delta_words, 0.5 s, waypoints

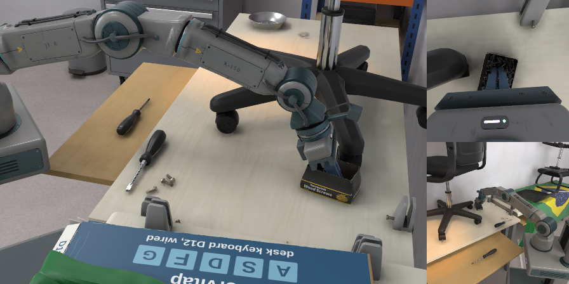R 263 639 893, 45 89 -10, -23 1 -97, 4. Camera 1411, 1 52 85, 100 -1 0

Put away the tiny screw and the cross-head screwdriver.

R right 4 down 3 near 3 tipaway 0 close 4
